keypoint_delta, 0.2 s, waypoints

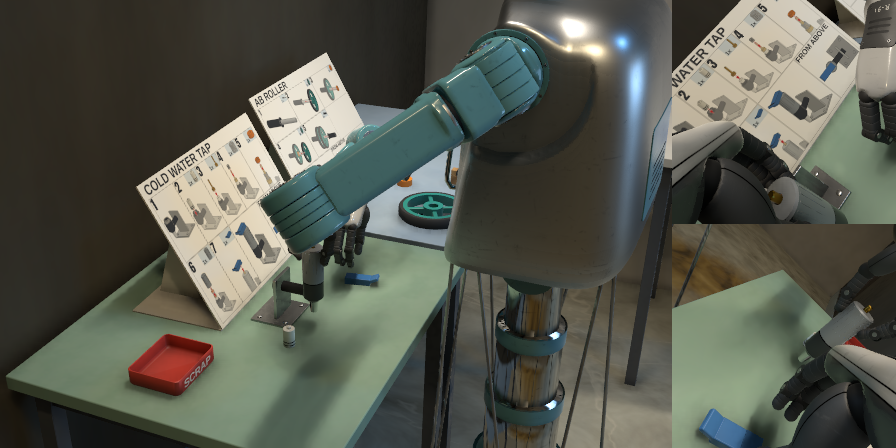R 26 823 1532, 0 100 0, -40 0 -92, 37, tips 15 21 124, 21 73 126, 4 72 125. L -48 746 1391, 1 100 0, 78 -1 -63, 33, tips 15 -22 124, 21 -70 125, 4 -70 125. Base. Camera 886, 0 44 90, 100 1 0

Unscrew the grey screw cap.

R500500500498500496501500504t500500500i500500499m500500500 L499500500493500526501500475t501489498i500507499m500502499 B500500500
